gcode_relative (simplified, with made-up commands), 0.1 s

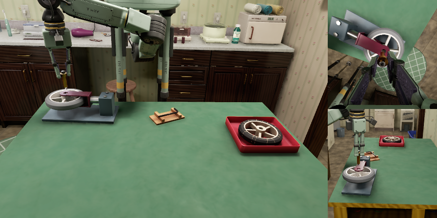R 632 -303 182, 0 0 -100, 36 -93 0, 22. Base. Camera 1481 -32 486, -87 11 -48, 10 99 4

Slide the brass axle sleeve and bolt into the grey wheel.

G91 G1 X0.2 Y-0.6 Z-0.8 A0.0 B0.0 C0.0 S0.1
